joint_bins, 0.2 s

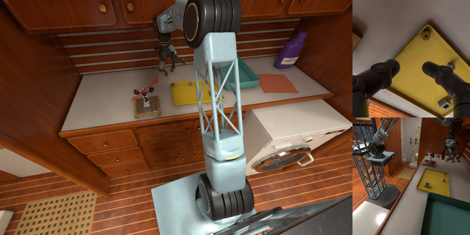R joints 8 35 10 77 -12 68 66, 827 -44 1066, 2 -10 -100, 49 -86 9, 33, tips 0 -29 176, 30 125 157, 0 27 178, -30 125 157. Torso joints 446. Base. Camera 13 179 1592, 60 -20 -77, -32 -95 0

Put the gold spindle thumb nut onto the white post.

133 128 133 131 123 122 100 57 128 128 128 128 128 128 128 128 128 128 128 128 128 128 128 128
